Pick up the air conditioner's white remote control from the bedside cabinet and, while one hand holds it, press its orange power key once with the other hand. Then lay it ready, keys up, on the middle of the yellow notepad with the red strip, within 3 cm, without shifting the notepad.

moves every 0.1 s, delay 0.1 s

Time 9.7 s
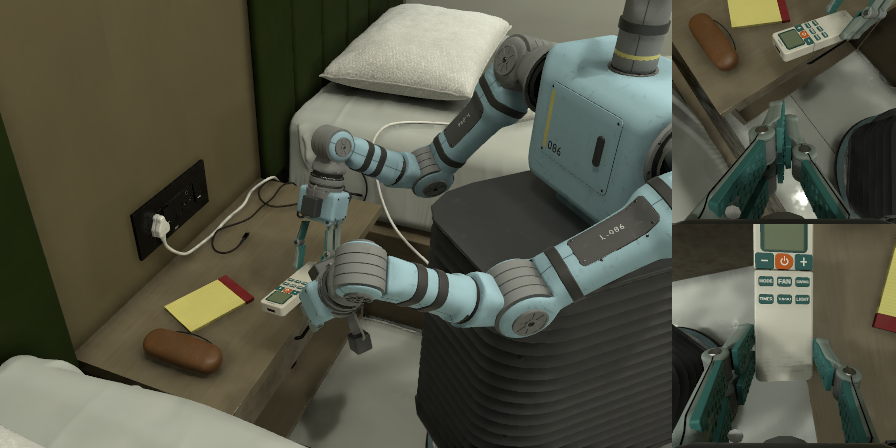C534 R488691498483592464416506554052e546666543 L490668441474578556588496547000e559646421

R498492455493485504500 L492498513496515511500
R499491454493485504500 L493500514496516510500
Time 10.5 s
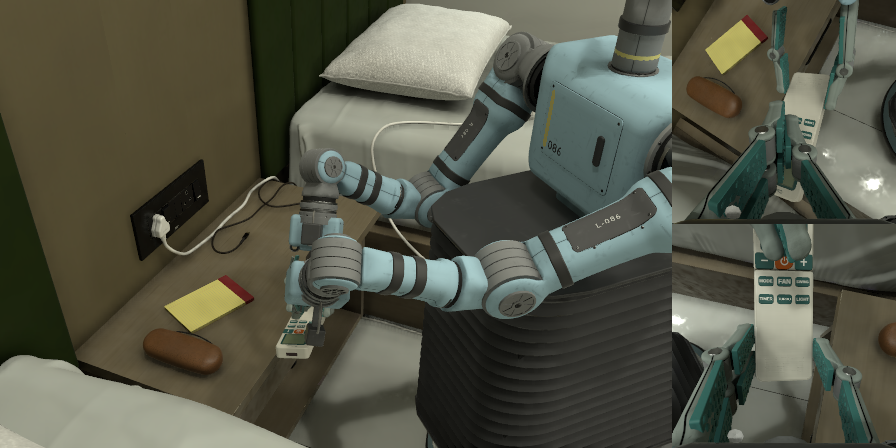C534 R488685465490583445402501519052e543666516 L485671448477578559597523507000e556641425

hold
R500500501500500500500
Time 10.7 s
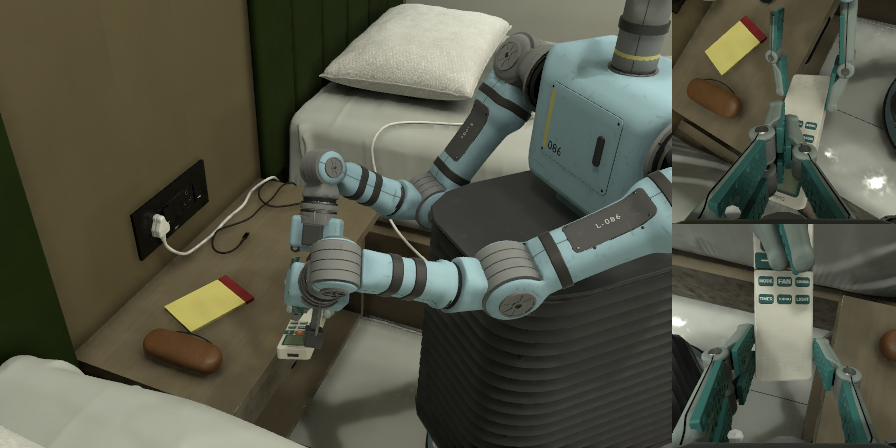C534 R488685464490582444402501519052e543666515 L485671448477577559597524507000e556641424

L501501500
L502513497
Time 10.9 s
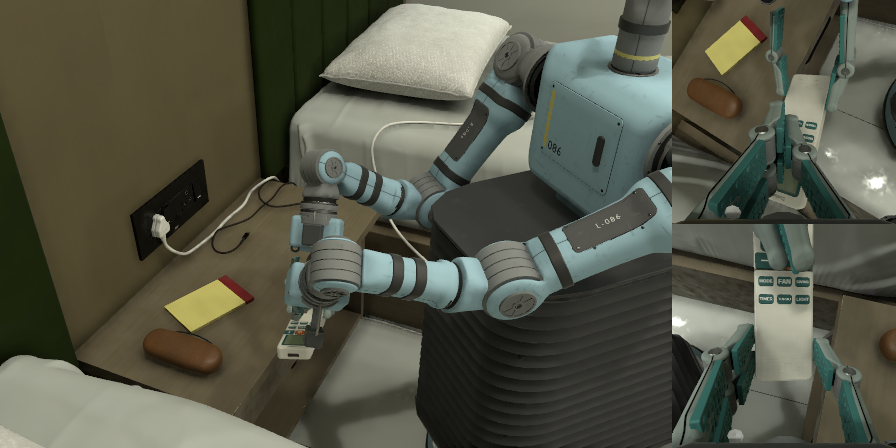C534 R488685464490582444402501519052e543666515 L485671448477578559597524507000e556641425

L503521494
L501506498
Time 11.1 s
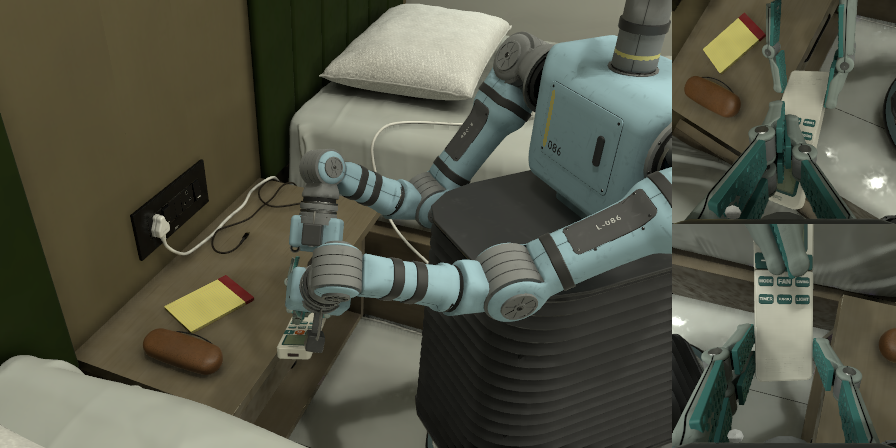C534 R488685464490582444402501519052e543666515 L485675448477578559597524507000e556642424

L499484503
L499482505
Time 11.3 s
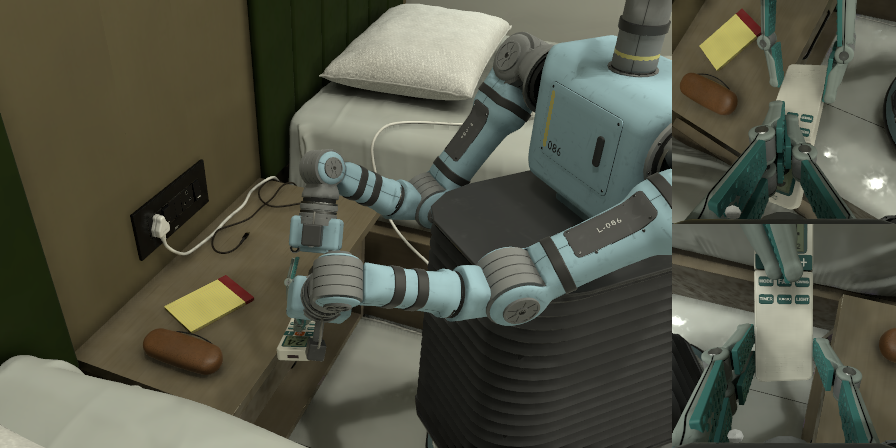C534 R488685464490582444402501519052e543666515 L485675447477577559597524507000e557643424

L500492503
hold
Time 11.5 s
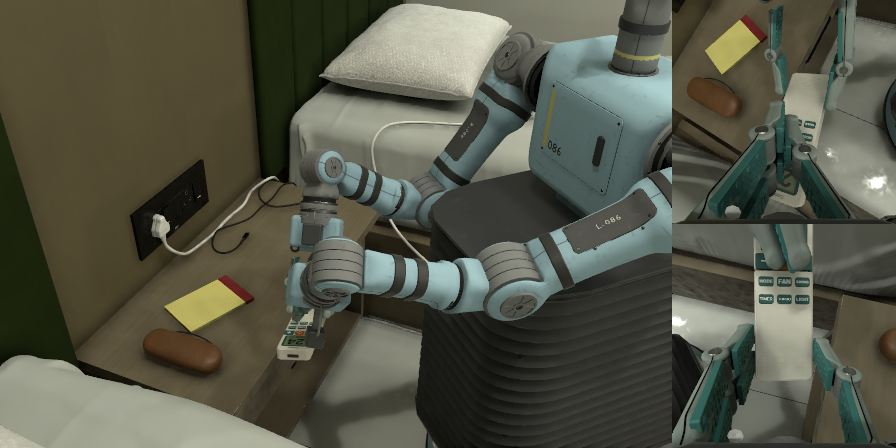C534 R488685464490582444402501519052e543666515 L485671448476578559597524507000e556642425

hold
R494503508502503499500 L501488500
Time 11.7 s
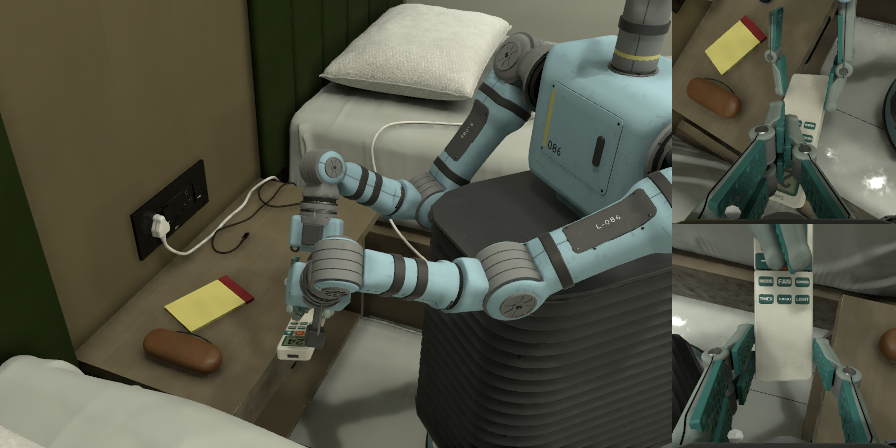C534 R488685464490582444402501519052e543666515 L485671448477578559597524507000e556641425

R486507517503506499500 L502475498
R478511528505509499500 L505465490
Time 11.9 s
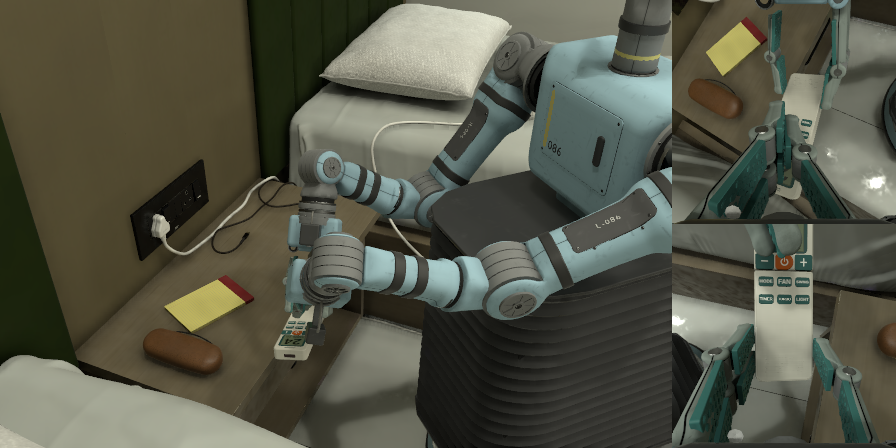C534 R486686466489584446402501521052e543666516 L486668448476577559597524507000e556641425

R472513536507512499500 L508463481
R468512541507514498500 L509468478
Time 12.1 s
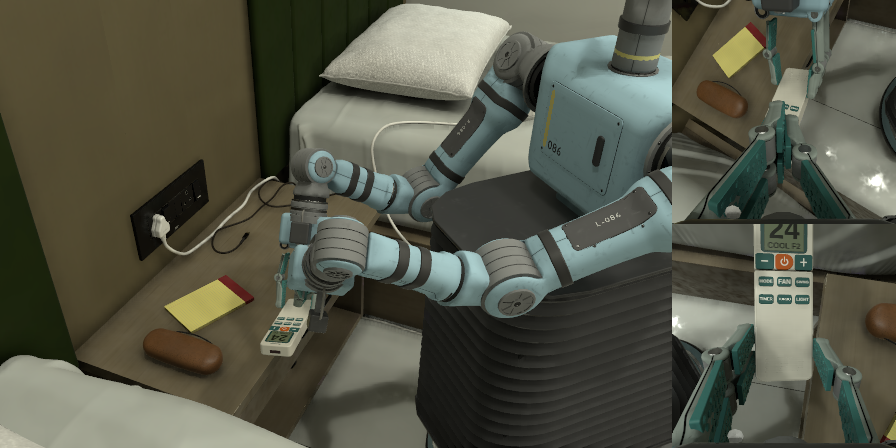C534 R481688473487586450404502528052e541665519 L487661446476578558597524507000e555640424

R468510541507515499500 L507478482
R467509542507515500500 L504488490
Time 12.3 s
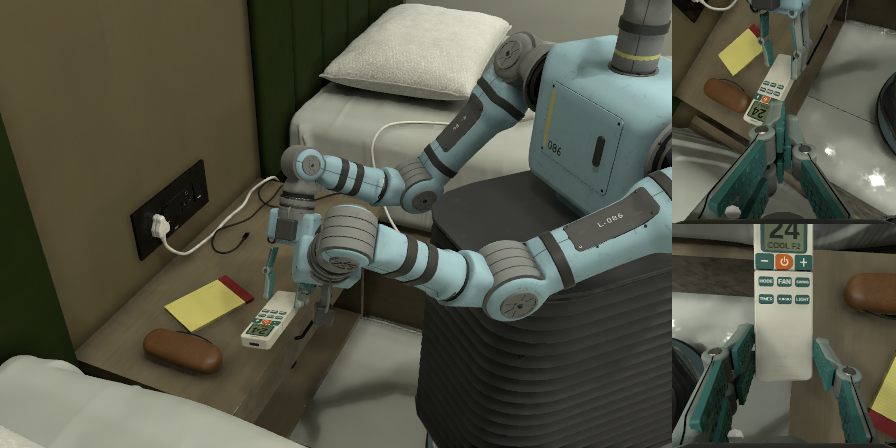C534 R474691481484588455407502537052e537663523 L489655441476578558597525507000e555638421

R467509542507515501500
R467509542507514501500
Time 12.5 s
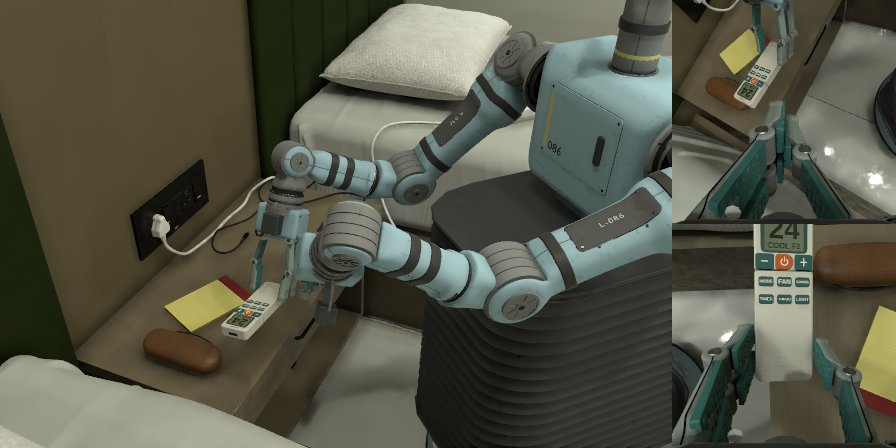C534 R469692487481590460410501544052e534660527 L489653440476578558597524507000e554637419

R467509542507514501500
R468511542506515502500
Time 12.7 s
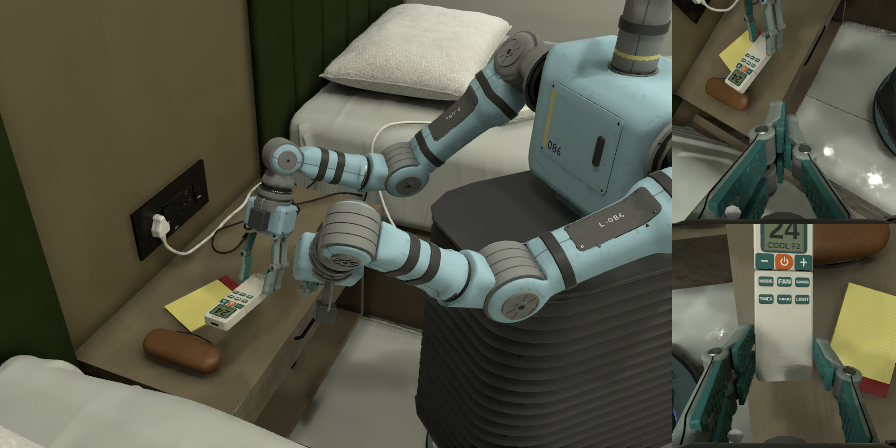C534 R462695496478591465415500553052e531658530 L489653440476578559597524507000e554637418

R469515541506515503500
R472522537506514503500
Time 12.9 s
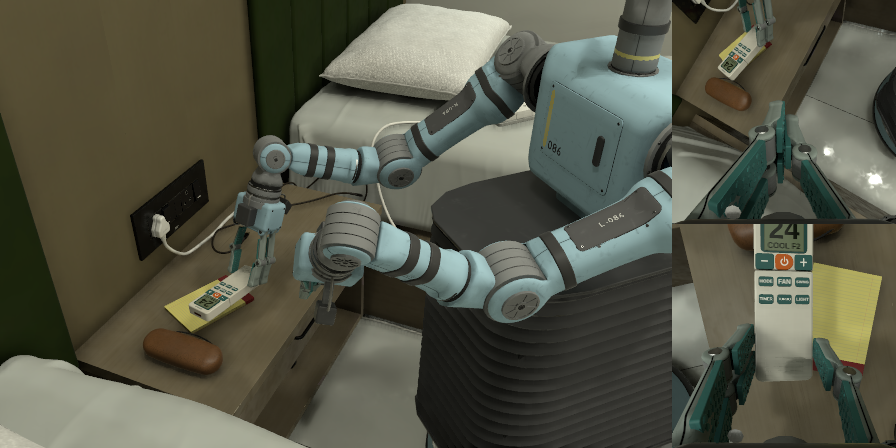C534 R454698506474593473422497563052e528654532 L489653439477578559597524507000e554637418

R475528532505514503500
R483529522504509503500
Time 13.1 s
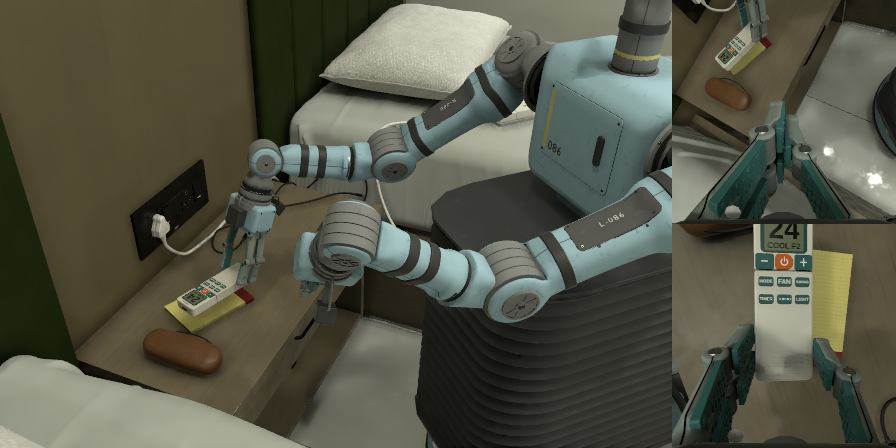C534 R448703514471593479429494570052e526651533 L489653439476578559597524507000e554637418

R491526512502504502500
R496518505
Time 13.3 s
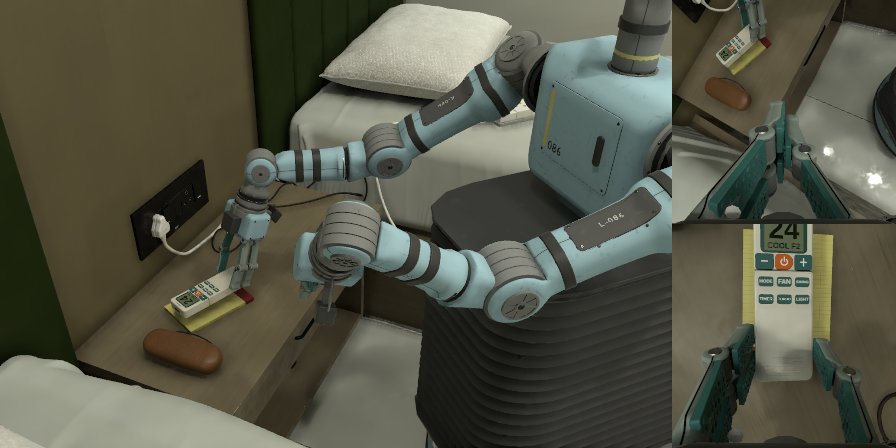C534 R445710518469593482433492573052e523648532 L489653440477578559597524507000e554637418

R499511502
R500504500501500501500
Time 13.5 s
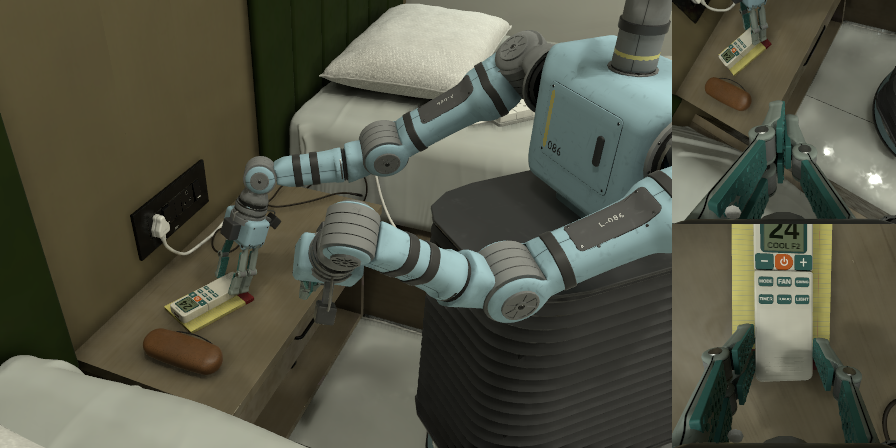C534 R445713518468593483433491574052e522646531 L489653440477578559597524507000e554637418

hold
hold
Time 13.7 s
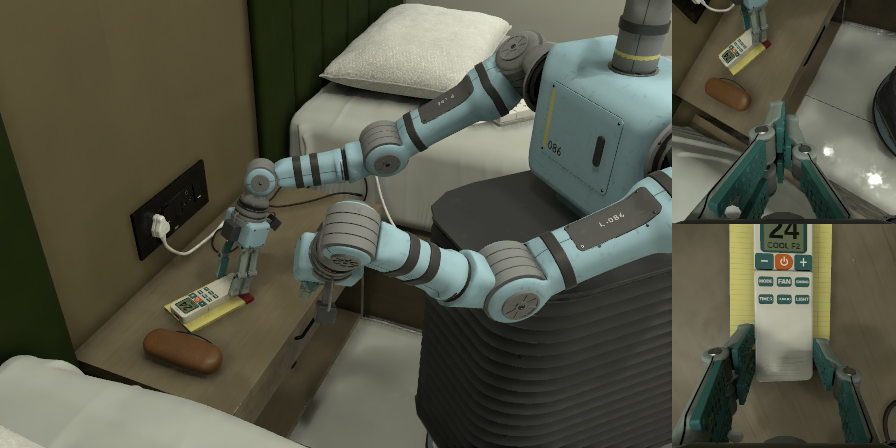C534 R445713518468593483433490574052e522646531 L489653440477578559597524507000e554637418

R500501500500500500522
hold
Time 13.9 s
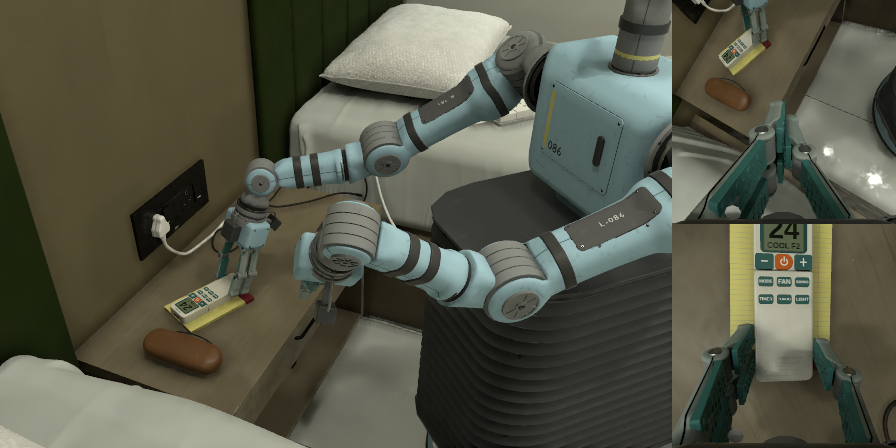C534 R445713518468593483433490574052e522647531 L489653440477578559597524507000e554637418

hold
hold
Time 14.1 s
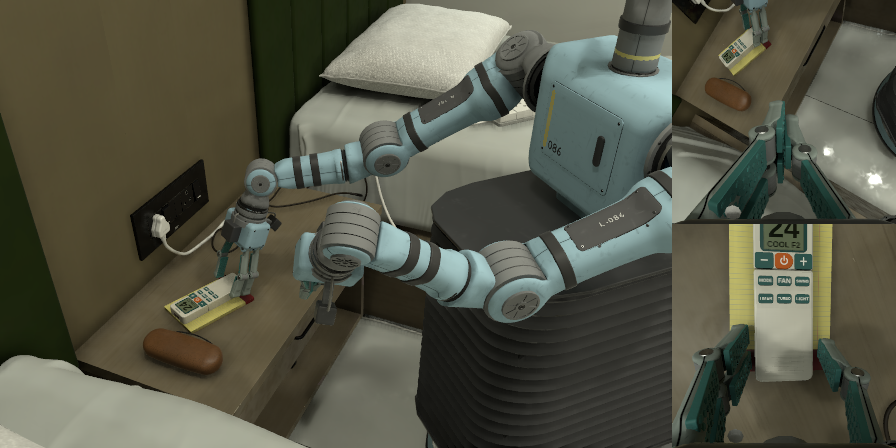C534 R445714518468593483433490574069e522647530 L489653440477578559597524507000e554637418

R500497500
R500485500
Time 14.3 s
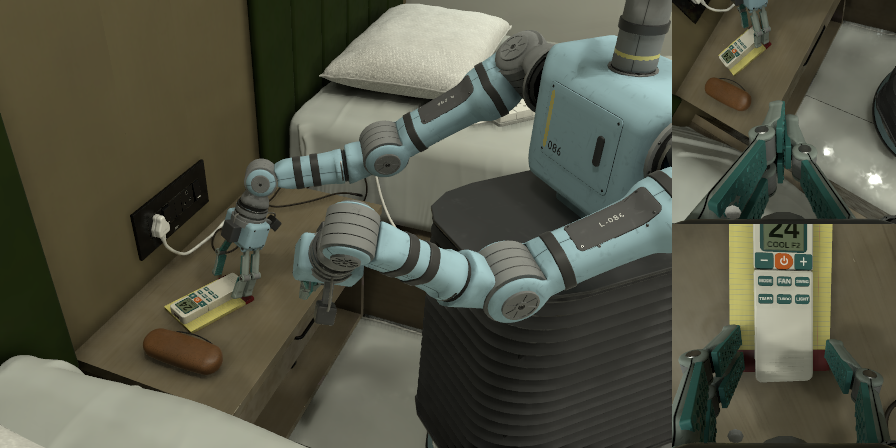C534 R445714518468593483433490574074e522647530 L489653439477578559597524507000e554637418

R500471500
R500460500
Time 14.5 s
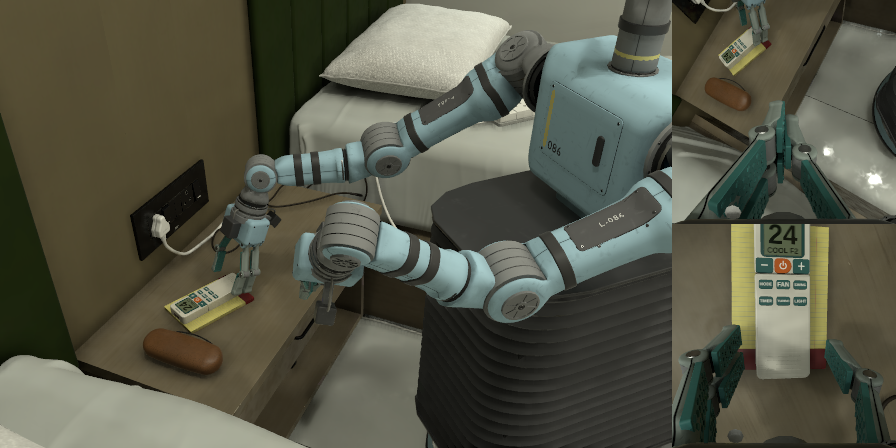C534 R445711518468593483433490574074e523647531 L489653439477578559597524507000e554637418

R500455500
R500453499
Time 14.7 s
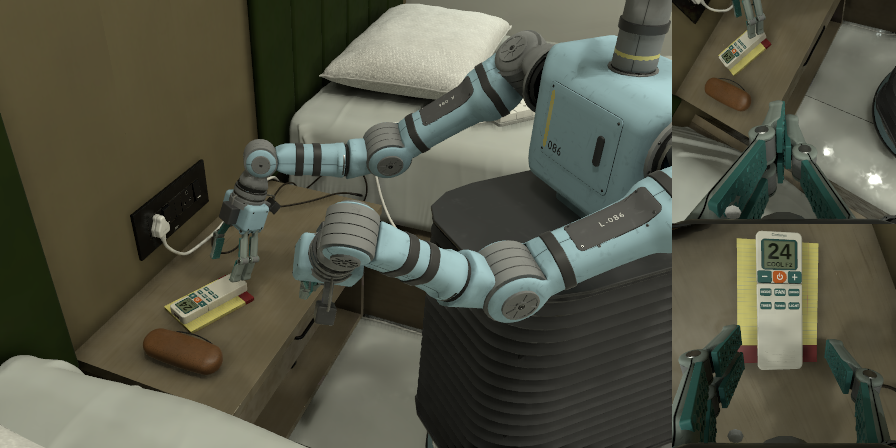C534 R445701518467593484434489574074e524649533 L489653440477577559597524507000e554636418

R500455500
R500471500
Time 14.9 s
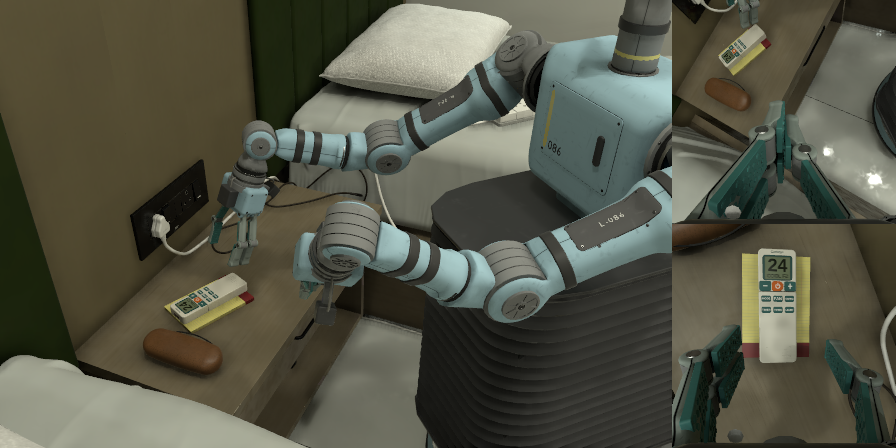C534 R445691518467593484434489574074e523648534 L489653440477577559597524507000e554636418

hold
hold
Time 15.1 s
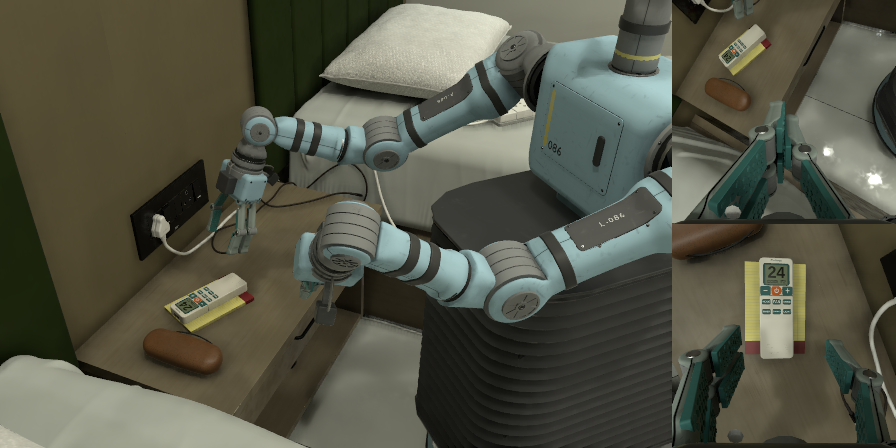C534 R445686518467593484434490574074e522646535 L489653439477577559597524507000e554636418

hold
R500499500
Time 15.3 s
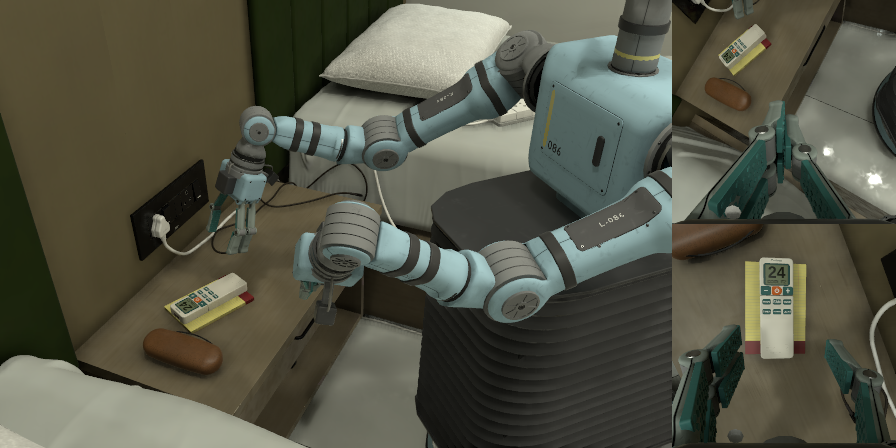C534 R445686518467593483433490574074e522646535 L489653439477578559597524507000e554637418

hold
hold
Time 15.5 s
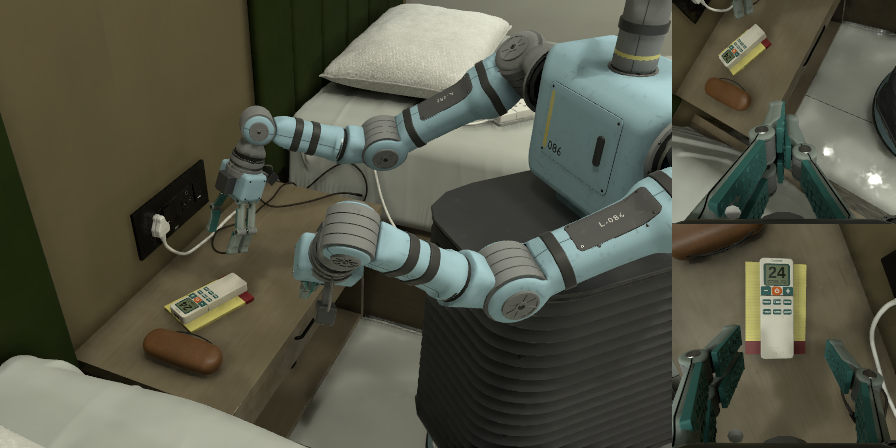C534 R445686518468593483433490574074e522646535 L489653440477578559597524507000e554637418

hold
hold
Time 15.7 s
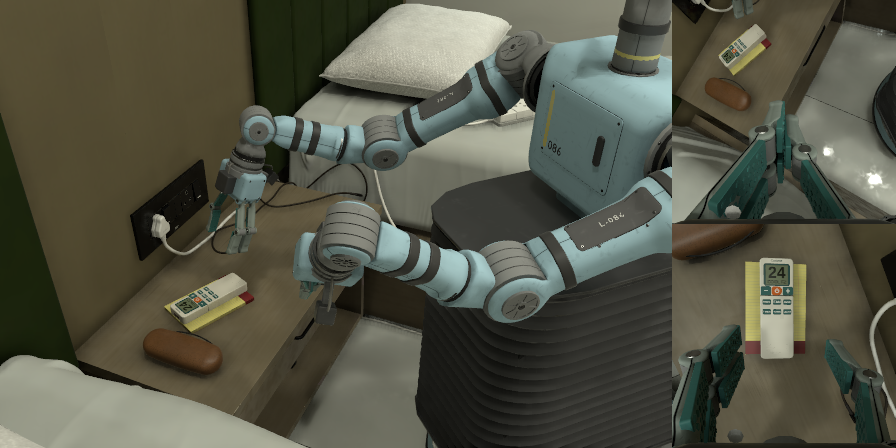C534 R445686518468593483433490574074e522646535 L489653440477578559597524507000e554637418

hold
hold
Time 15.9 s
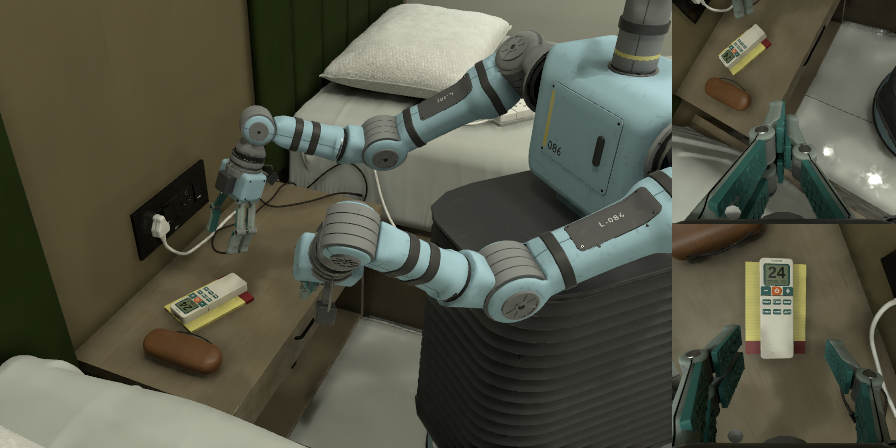C534 R445686518468593483433490574074e522646535 L489653440477578559597524507000e554637418

hold
hold
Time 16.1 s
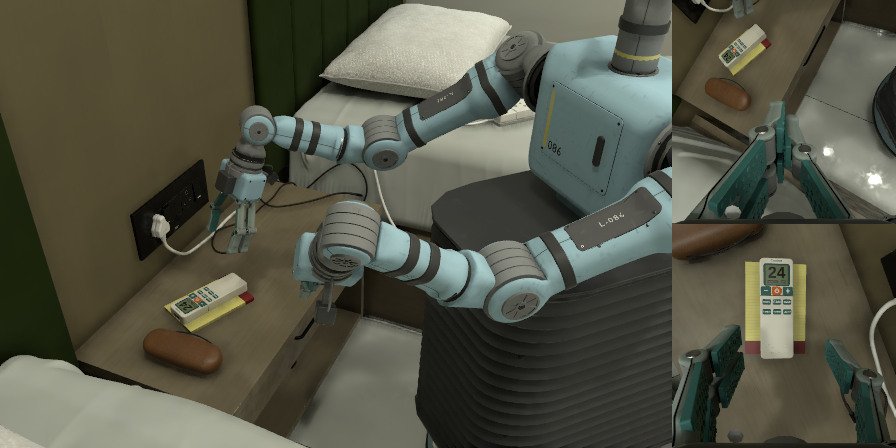C534 R445686518468593483433490574074e522646535 L489653440477578559597524507000e554637418

done
